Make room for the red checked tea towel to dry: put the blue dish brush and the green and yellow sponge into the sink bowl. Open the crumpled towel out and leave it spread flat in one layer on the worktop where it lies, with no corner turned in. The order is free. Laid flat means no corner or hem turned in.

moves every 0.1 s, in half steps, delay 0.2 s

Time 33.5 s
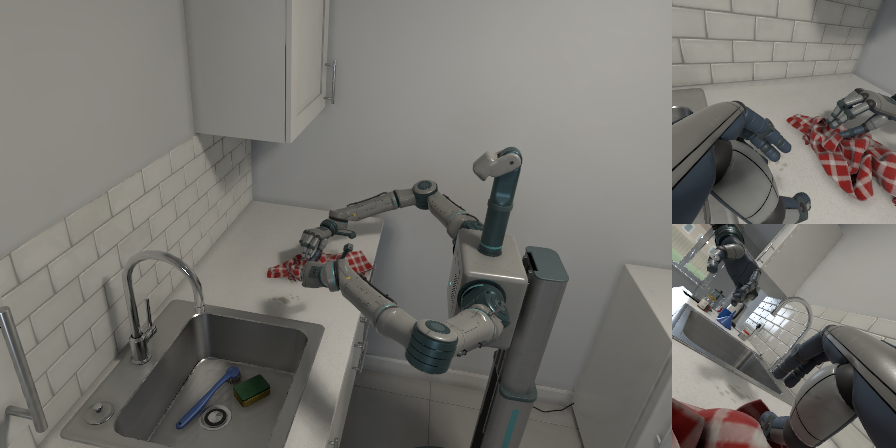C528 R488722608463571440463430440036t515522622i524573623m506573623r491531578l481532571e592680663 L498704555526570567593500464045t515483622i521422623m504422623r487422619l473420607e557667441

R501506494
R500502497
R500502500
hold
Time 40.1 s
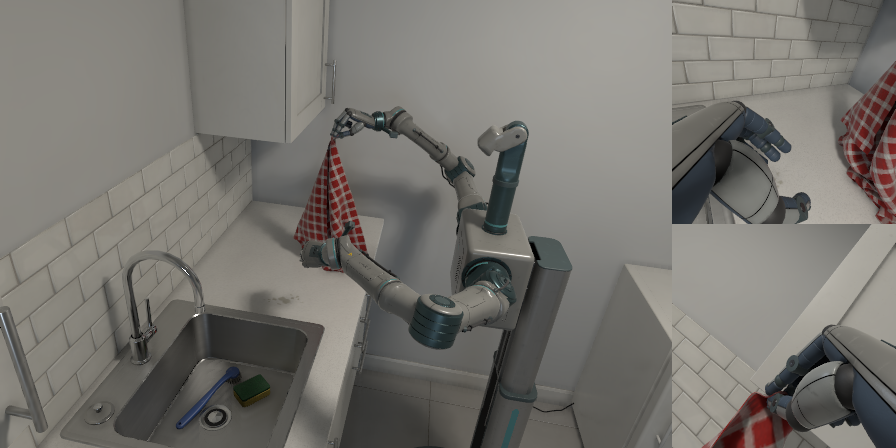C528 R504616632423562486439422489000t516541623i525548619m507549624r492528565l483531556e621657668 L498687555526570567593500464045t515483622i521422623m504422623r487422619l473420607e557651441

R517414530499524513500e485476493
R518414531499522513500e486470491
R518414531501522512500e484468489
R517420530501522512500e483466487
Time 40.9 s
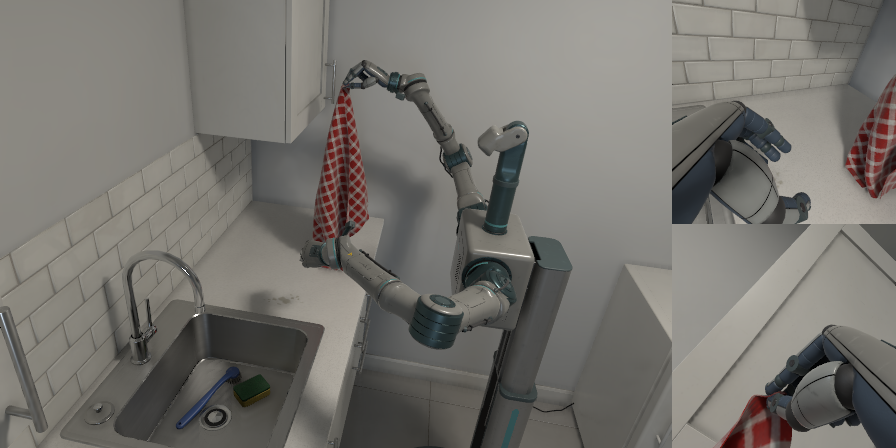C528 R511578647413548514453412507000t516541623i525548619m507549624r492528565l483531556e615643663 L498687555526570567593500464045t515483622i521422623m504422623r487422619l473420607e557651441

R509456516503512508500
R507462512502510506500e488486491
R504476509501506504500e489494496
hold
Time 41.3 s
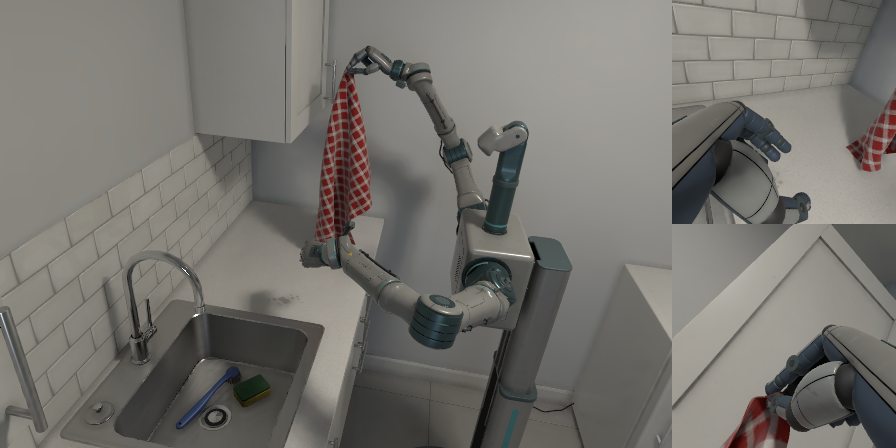C528 R513568651413544521457410510000t516541623i525548619m507549624r492528565l483531556e614638661 L498687555526570567593500464045t515483622i521422623m504422623r487422619l473420607e557651441

hold
R500500500500502500500
R502500499
hold
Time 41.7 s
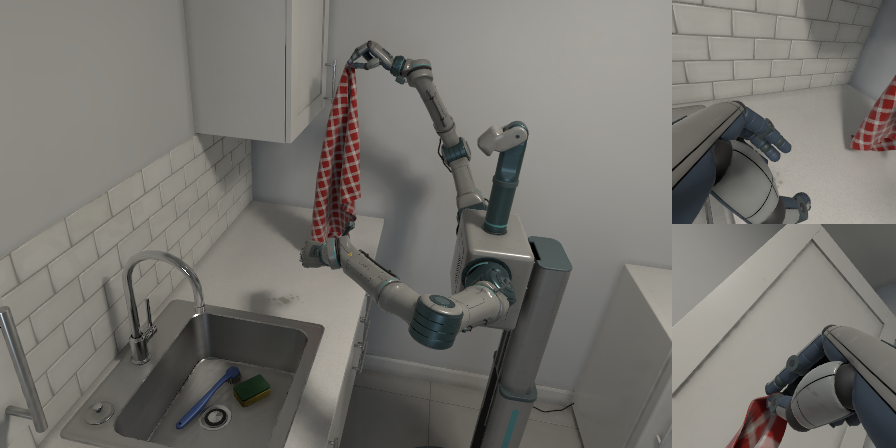C528 R513564652413542525460409511000t516541623i525548619m507549624r492528565l483531556e612637660 L498687555526570567593500464045t515483622i521422623m504422623r487422619l473420607e557651441

hold
hold
hold
hold
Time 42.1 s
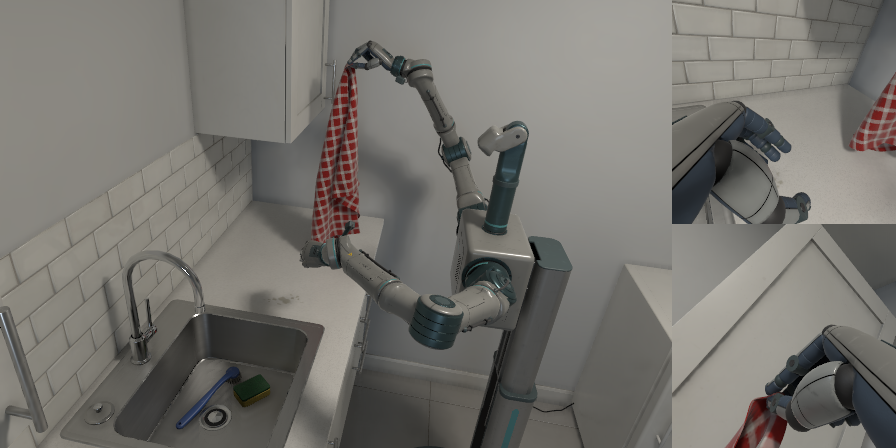C528 R513564652413542526460409512000t516541623i526548619m507549623r492528565l483531556e613637660 L498687555526570567593500464045t515483622i521422623m504422623r487422619l473420607e557651441

hold
R500500500
hold
hold
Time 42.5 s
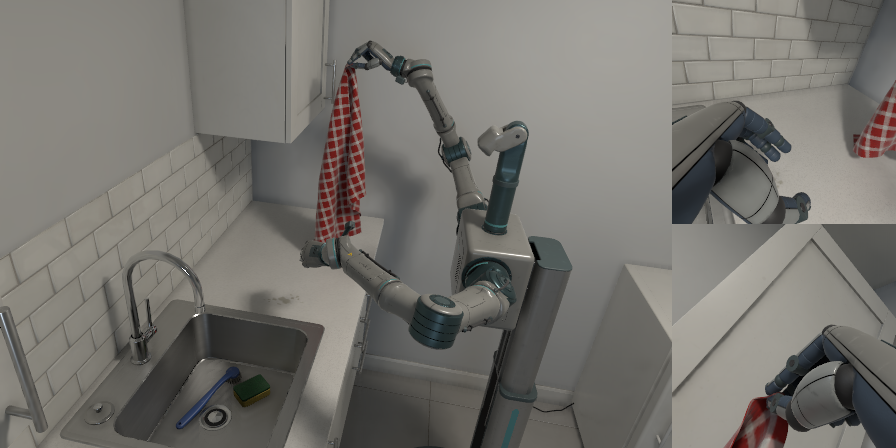C528 R514564652413542526460409512000t516541623i526548619m507549623r492528565l483531556e613637660 L498687555526570567593500464045t515483622i521422623m504422623r487422619l473420607e557651441

hold
hold
hold
hold
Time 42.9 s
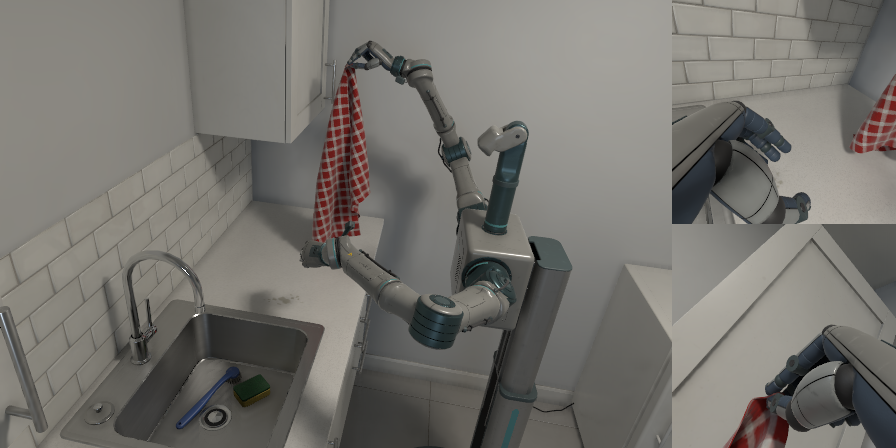C528 R513564652413542526460409512000t516541623i526548619m507549623r492528565l483531556e613637660 L498687555526570567593500464045t515483622i521422623m504422623r487422619l473420607e557651441

hold
hold
hold
hold
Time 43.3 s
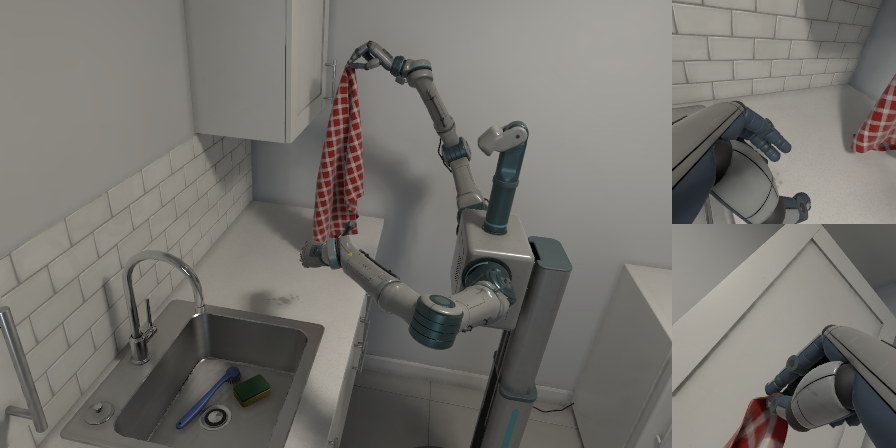C528 R513564652413542526460409512000t516541623i526548619m507549623r492528565l483531556e613637660 L498687555526570567593500464045t515483622i521422623m504422623r487422619l473420607e557651441

hold
hold
hold
hold
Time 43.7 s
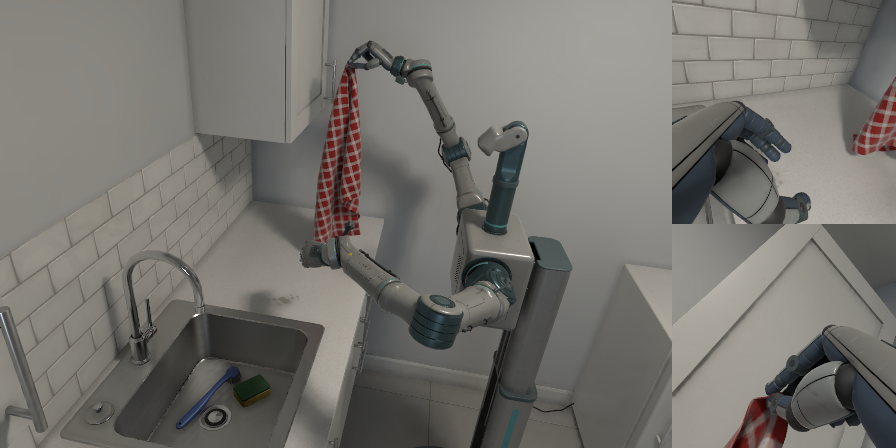C528 R513564652413542526460409512000t516541623i526548619m507549623r492528565l483531556e613637660 L498687555526570567593500464045t515483622i521422623m504422623r487422619l473420607e557651441

hold
hold
hold
hold
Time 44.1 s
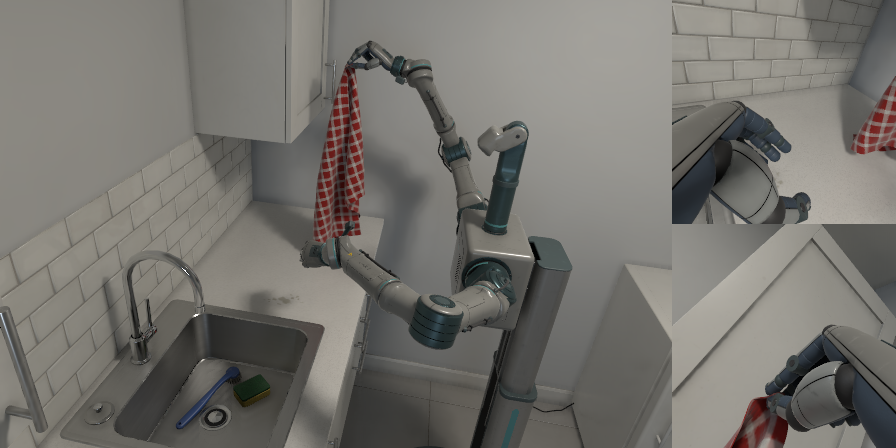C528 R513564652413542526460409512000t516541623i526548619m507549623r492528565l483531556e613637660 L498687555526570567593500464045t515483622i521422623m504422623r487422619l473420607e557651441

hold
hold
hold
hold
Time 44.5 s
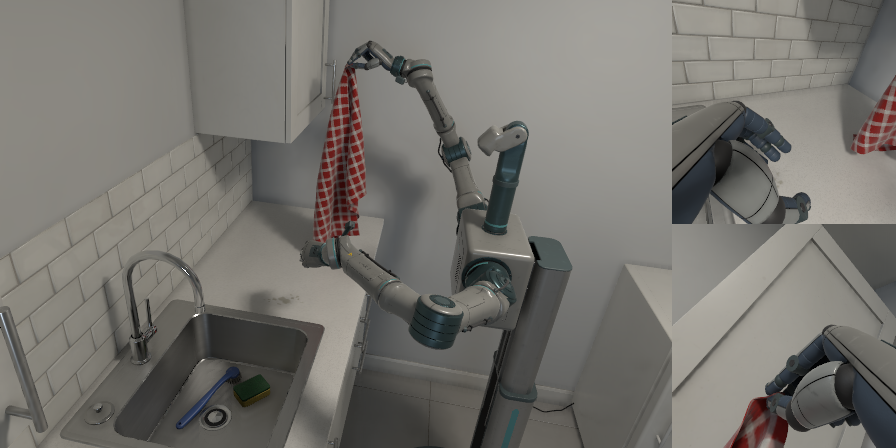C528 R513564652413542526460409512000t516541623i525548619m507549623r492528565l483531556e613637660 L498687555526570567593500464045t515483622i521422623m504422623r487422619l473420607e557651441

hold
hold
hold
hold
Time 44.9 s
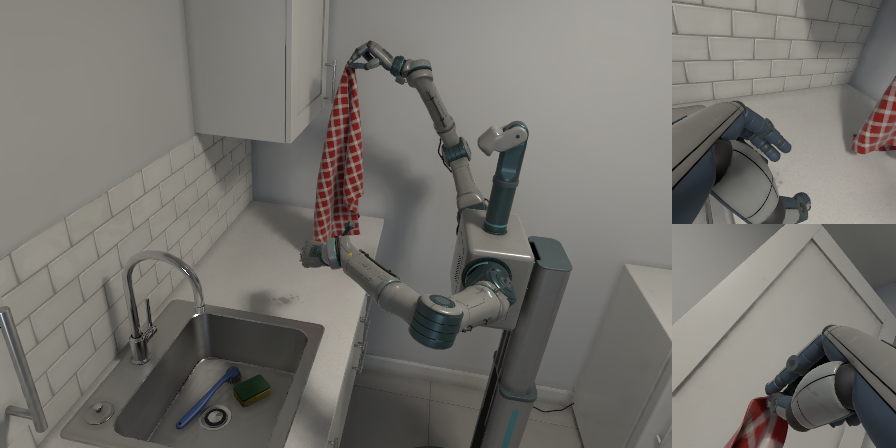C528 R513564652413542526460409512000t516541623i526548619m507549623r492528565l483531556e613637660 L498687555526570567593500464045t515483622i521422623m504422623r487422619l473420607e557651441

hold
hold
hold
hold
hold
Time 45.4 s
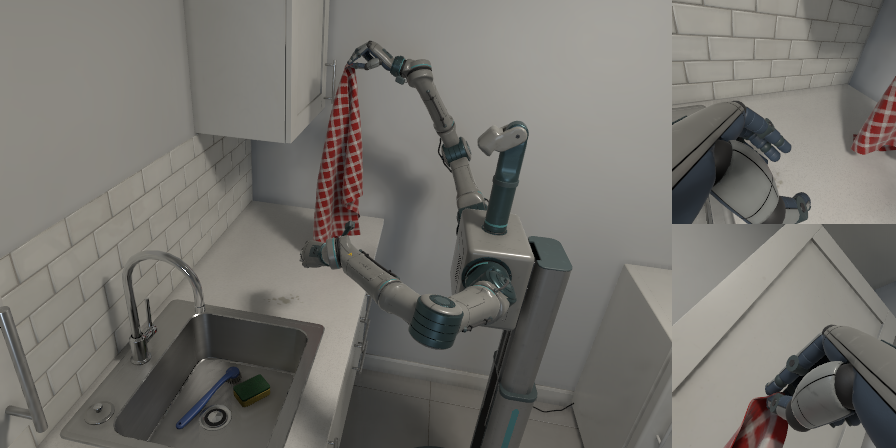C528 R513564652413542526460409512000t516541623i526548619m507549623r492528565l483531556e613637660 L498687555526570567593500464045t515483622i521422623m504422623r487422619l473420607e557651441

hold
hold
hold
hold
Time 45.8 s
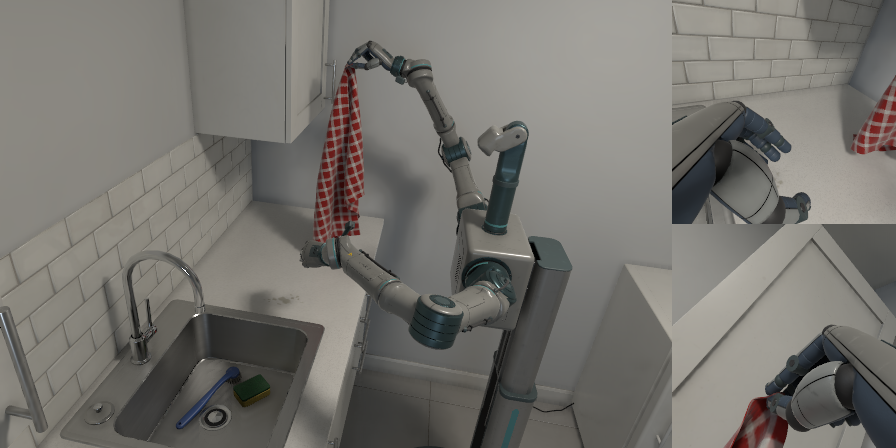C528 R513564652413542526460409512000t516541623i526548619m507549623r492528565l483531556e613637660 L498687555526570567593500464045t515483622i521422623m504422623r487422619l473420607e557651441

hold
R497498492500506500500 L506506505502498499500
R491496484500514500500 L514512509503494498500
R488494477500520500500 L519516513506490498500
R487494472500522500500 L521520515506488498500
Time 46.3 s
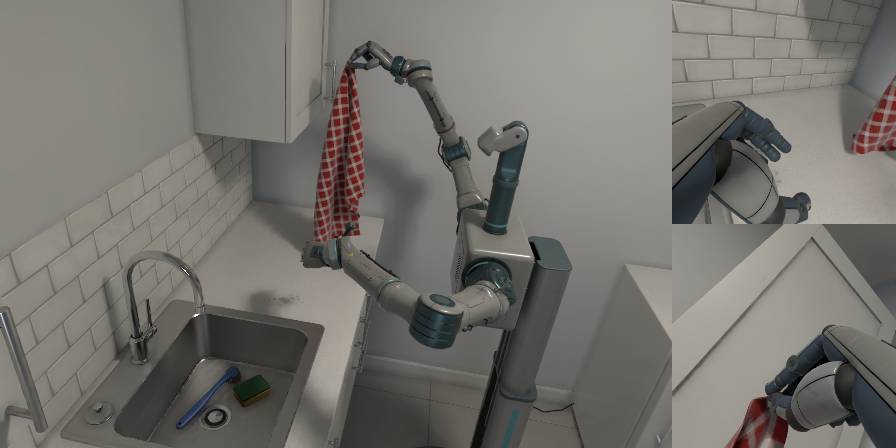C528 R513564651414542528460409513000t516541623i526548619m507549623r492528565l483531556e612636660 L499688556525569568594500465045t515483622i521422623m504422623r487422619l473420607e557651441

R486494471502524499500 L525522517506486498500
R485496473500524500500 L526522518506486498500
R485496473500524500500 L526522518505488496500
R485494473500526500500 L526522518505488496500
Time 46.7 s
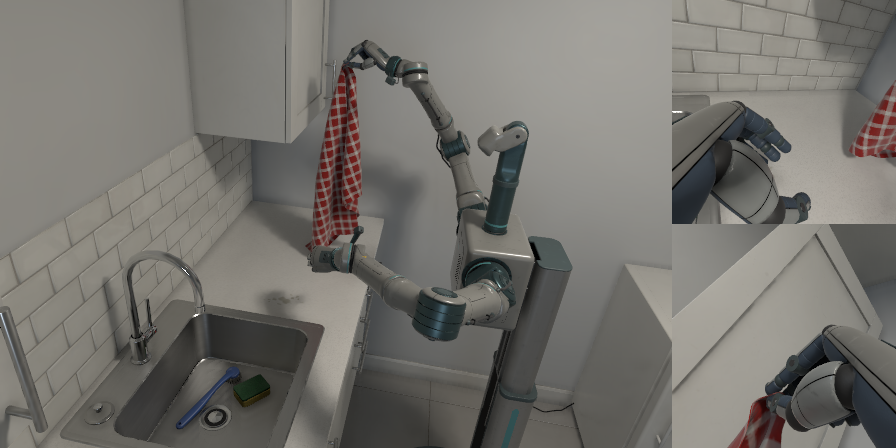C528 R510563646420542543462409519000t516541623i526548619m507549624r492528565l483531556e609630655 L504692560519566573597500474045t515483622i521422623m504422623r487422619l473420607e558647442

R484494472500526500500 L523520518506488498500
R483496470500524500500 L523520518507488500500
R484496472500524500500e467472462 L523522518507486500500
R484494475500524500500e464474457 L523520518506486498500
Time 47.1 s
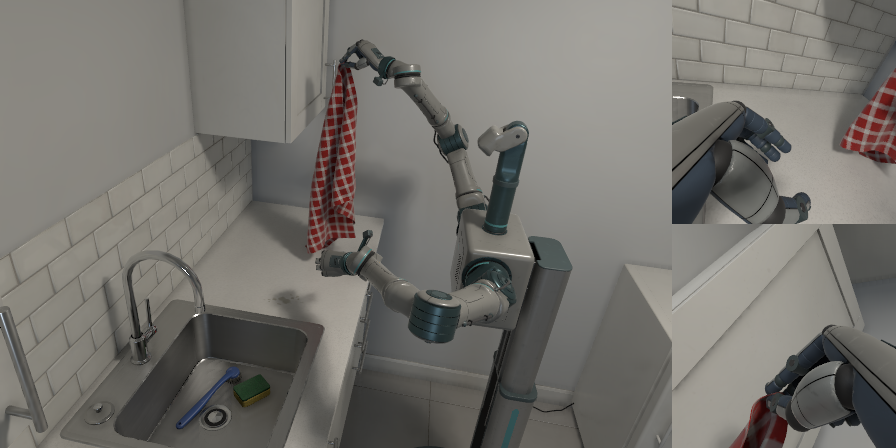C528 R507562641429542557467409526000t516541623i526548619m507548623r492528565l483531556e604622648 L509697564513562577599500483045t515483622i521422623m504422623r487422619l473420607e556649443

R484496475500524500500 L524520519506486498500
R485496473502526499500 L523522518507486500500
R484494472502526499500 L525522517507488500500e479536513
R483494473500524500500 L525522517507488500500e479542515
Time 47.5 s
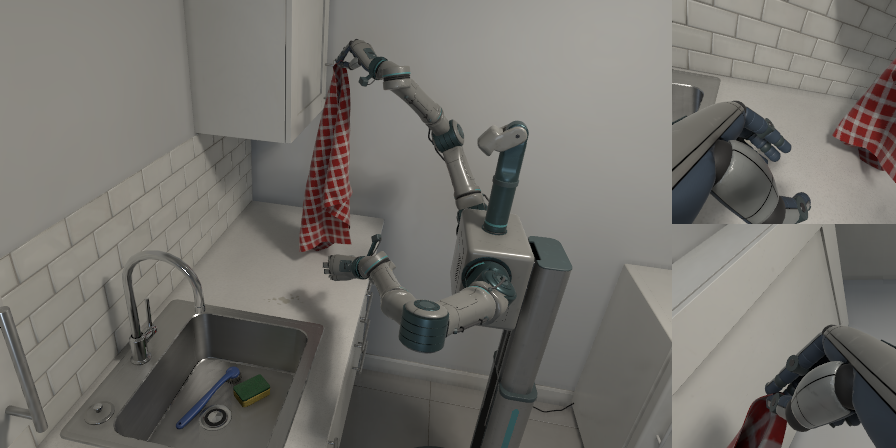C528 R505561636441542569473409532000t516541623i526548619m506548623r492528565l483531556e597616639 L514701568505558581600500494045t515483622i521422623m504422623r487422619l473420607e552656444

R485496476500522500500 L522520516506488498500e479538515
R489498481500520500500 L519516516504490499500e482538516
R492498486500514500500 L514510512503492500500e487530512
R494498489500510500500 L512508509503496500500e492524506
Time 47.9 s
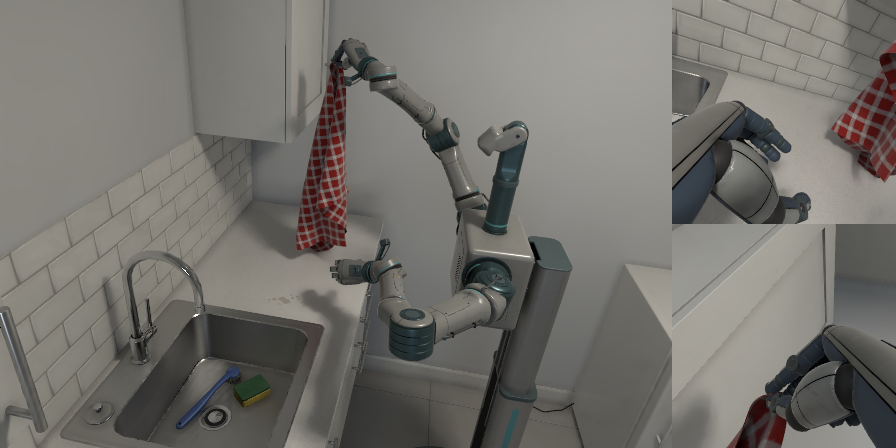C528 R502560631453542578478409536000t517541623i526548619m506548623r492528565l483531556e590612626 L518705572499555584600500502045t515483622i521422623m504422623r487422619l473420607e548664447

L505504504503498500500e497512502
hold
hold
hold
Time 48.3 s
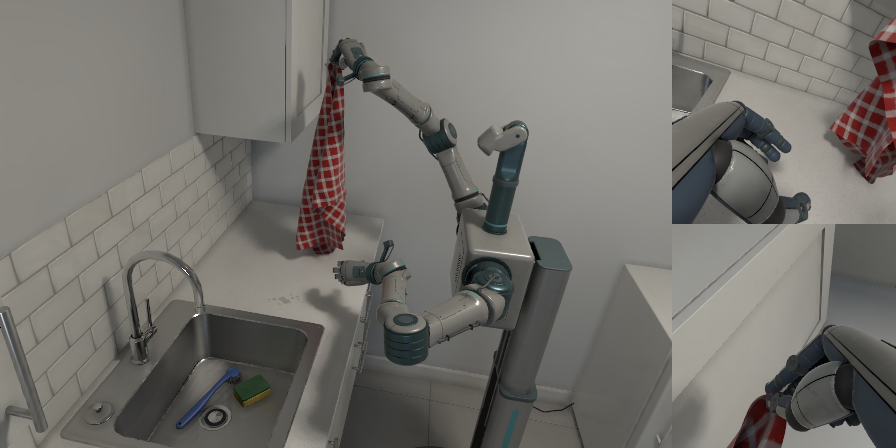C528 R501559628459542581481409538000t517541623i526548619m506548623r492528565l483531556e587611620 L520707573495552585600500506045t515483622i521422623m504422623r487422619l473420607e546669449

R500500500
hold
Lt500501500i500498500
Lt500507501i501491500m500495501r500506499l500502500
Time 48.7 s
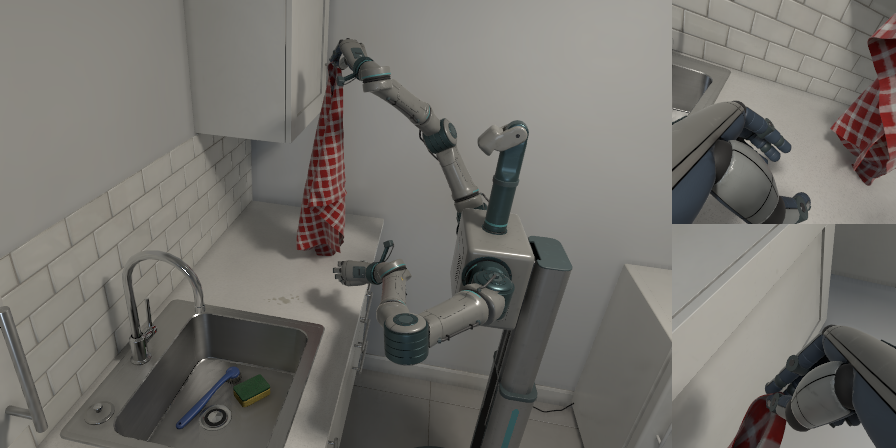C528 R501559629459542581481409538000t517541623i526548619m506548623r492528565l483531556e587611621 L520707574495552585600500506045t515483622i521422623m504422623r487422619l473420607e546669449

Lt500517501i502482498m501485501r501522492l502515500
Lt500522501i502478497m502477501r503538476l506534490
Lt500518499i502483496m502478499r503535467l508540475
Lt500512499r503523472l507530467
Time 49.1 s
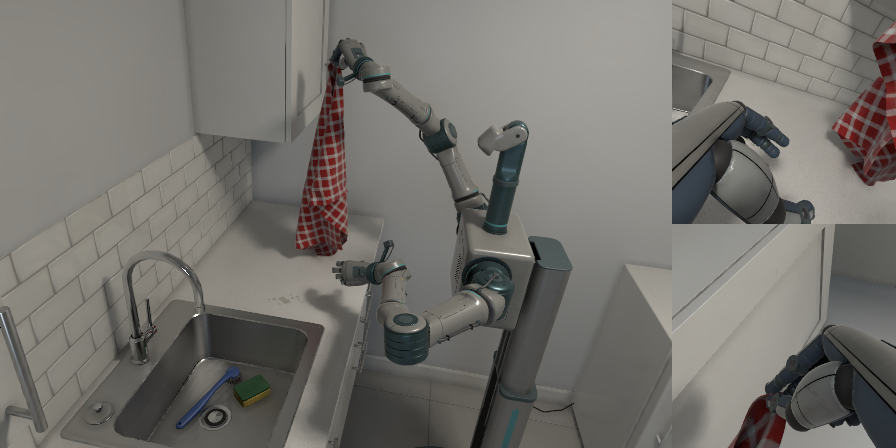C528 R501559629459542581481409538000t517541623i526548619m506548623r492528565l483531556e587611621 L520707574495552585600500506067t515494623i522410622m504413624r488437615l474429607e546669449

Lt500506499l504514476
Lt500503499r501502495l502503488
Lr500501497l501501495
Lr500501495l501501496
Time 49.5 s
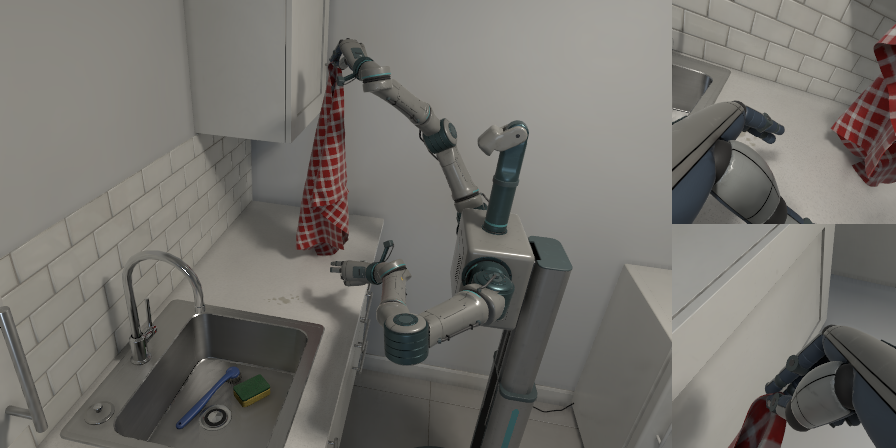C528 R501559629459542581481409538000t517541623i526548619m506548623r492528565l483531556e587611621 L520707574495552585600500506093t515509623i524397619m506395623r491467584l481466576e546669449

hold
Lr500501497
hold
hold
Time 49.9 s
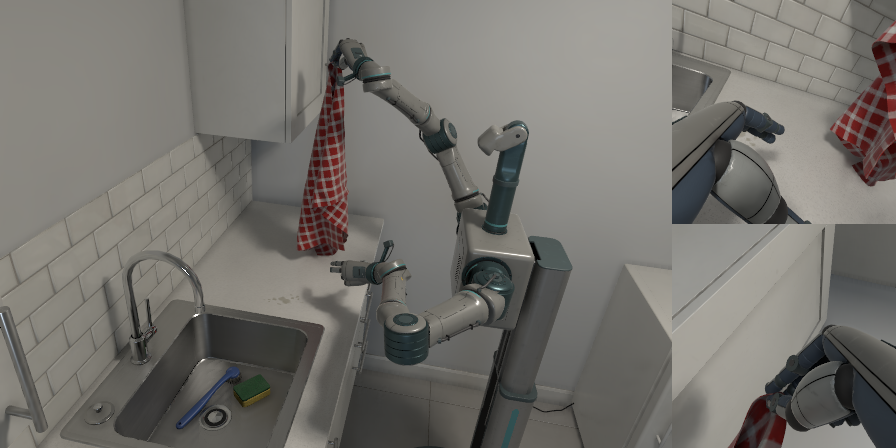C528 R501559629459542581481409538000t517541623i526548619m506548623r492528565l483531556e587611621 L520707574495552585600500506093t515509622i524397619m506395623r491468579l482468571e546669449

hold
hold
hold
hold
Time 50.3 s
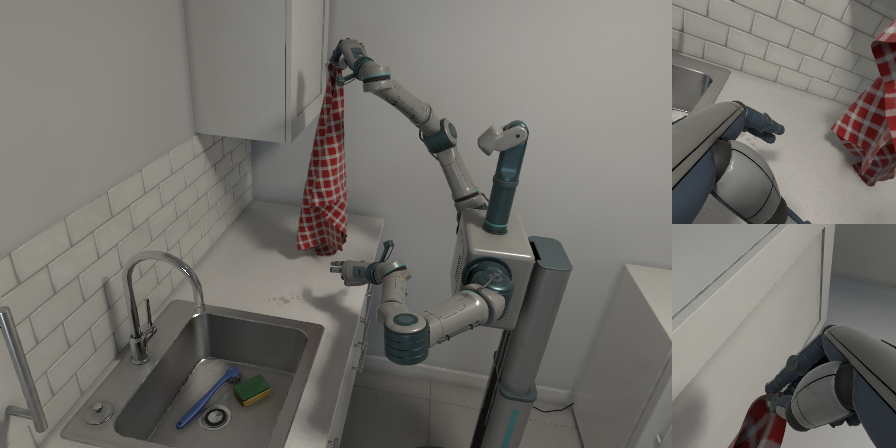C528 R501559629459542581481409538000t517541623i526548619m506548623r492528565l483531556e587611621 L520707574495552585600500506093t515509622i524397619m506395623r491468579l482468571e546669449

hold
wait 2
L501502514500496500500t500496500i500503501m500504500e489516516
L501504529500494500500t500488500i500511503m500513500e477530532
L500506537500492500500t500488500e472534543
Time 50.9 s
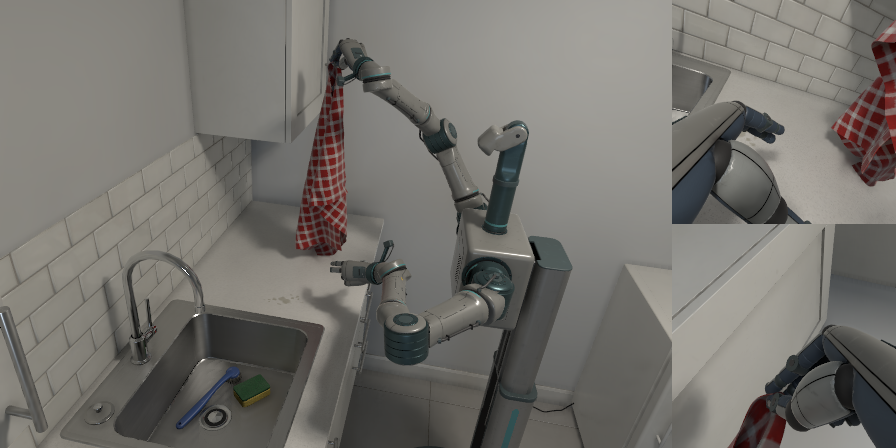C528 R501559629459542581481409538000t517541623i526548619m506548623r492528565l483531556e587611621 L520707574495552585600500506093t515509622i524397619m506395623r491468579l482468571e546669449

L500506537503492500500t500488500i500510502m500512500e476538545
L500506537503492500500t500488500i500509501m500512500e480544547
L500506534500492500500t500489500i500510501m500512500e484552546
L500506534500492500500t500492500i500509501m500505500e489556546
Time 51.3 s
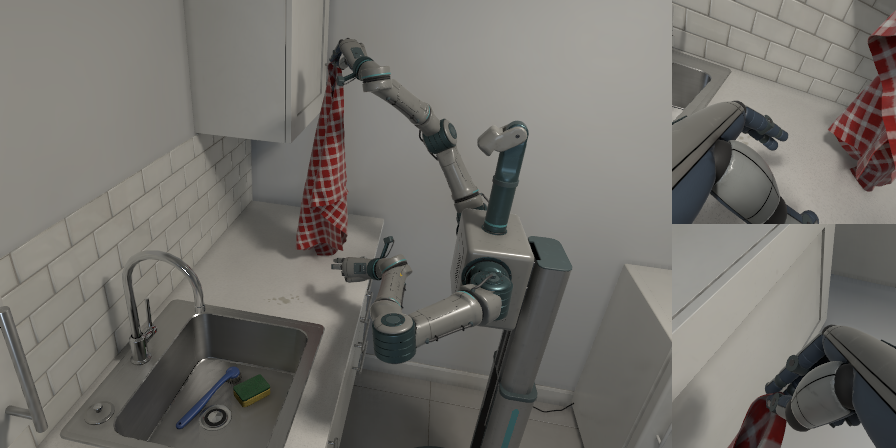C528 R501559629459542581481409538000t517541623i526548619m506548623r492528565l483531556e587611620 L520708581491552585599500511074t515497622i524407622m506408623r491468579l482468571e540677458

L499506536503492500500t500498500i500503500e494556549
L500506537503492500500t500501500i500504500m500502500r500501498l501500499e496552548
L502506536501492502500i500502500r500500499l501500500e500552550
L502506536501492502500t500498500e502548550
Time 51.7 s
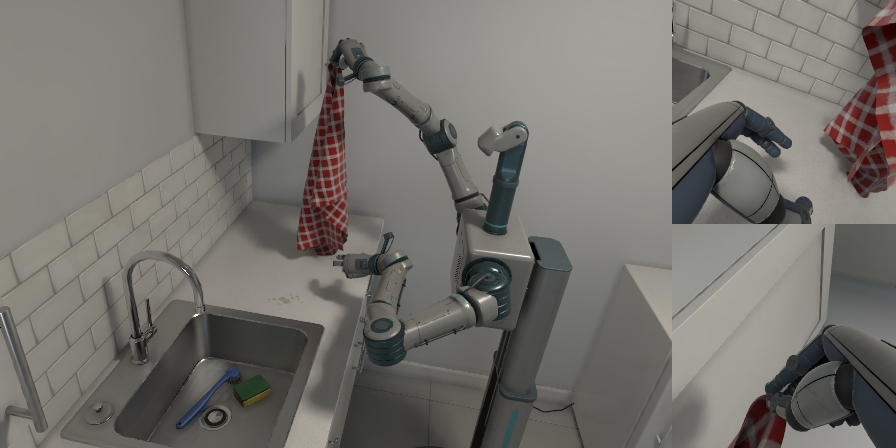C528 R501559628459542581481409538000t517541623i526548619m506548623r492528565l483531556e587611620 L520709589485551585598500517054t515487622i524418623m506417623r491468579l482468571e537688468

L500506537503490500500t500495500i500503500m500502500r500500499e505546551
L499506536503490500500t500488498i499507500m500506499r500501496l501501497e508542551
L500506534501492502500t500498500i500501500m500502500r500500499l500500501e511540549
L500504534501492502500t499502500i500498500m500498500e512536546
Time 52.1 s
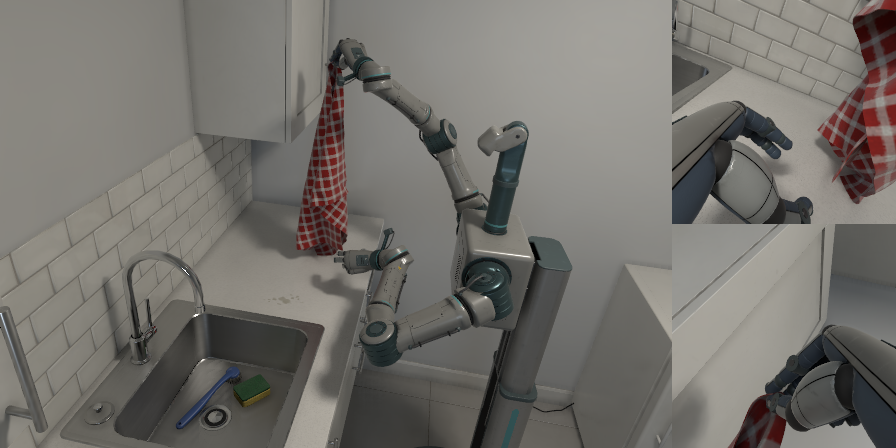C528 R501559628459542581481409538000t517541623i526548619m506548623r492528565l483531556e587611620 L520711597480550584597500524051t516486622i524420623m506420623r491468578l482468570e538699479

L501504532500494500500r500500501l500499502e512530543
L500502520500496500500t500503500
Lt500501500
hold
